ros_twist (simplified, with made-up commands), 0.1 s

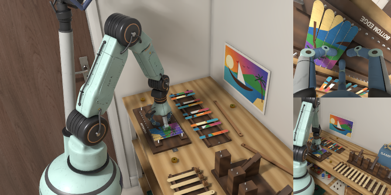R 305 179 804, 0 0 -100, 0 100 0, 27, tips 0 -23 133, 18 11 132, -18 10 132. Base. Camera -3 -901 1691, 19 82 -54, 95 -28 -10

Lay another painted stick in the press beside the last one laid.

twist: {linear: {x: 0.005, y: 0.002, z: 0.010}, angular: {x: 0.00, y: 0.00, z: 0.00}}
gripper: {position: 0.030}
thumb: {thumb_x: 0.000, thumb_y: 0.000, thumb_z: 0.000}
index: {index_x: 0.000, index_y: 0.000, index_z: 0.000}
middle: {middle_x: 0.000, middle_y: 0.000, middle_z: 0.000}
cmd_vel: {linear: {x: 0.000, y: 0.000}, angular: {z: 0.00}}
